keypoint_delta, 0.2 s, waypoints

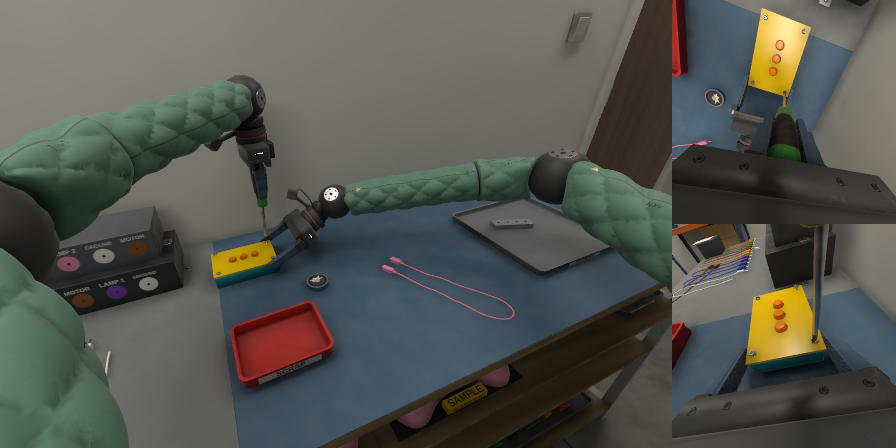R -185 454 644, -81 47 -35, -40 0 92, 100. L -194 303 683, 0 100 0, -46 0 89, 29. Base. Camera 487, -2 51 86, 100 4 0

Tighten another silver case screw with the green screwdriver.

R500500500496502512506501490 L500503497523499486478499513
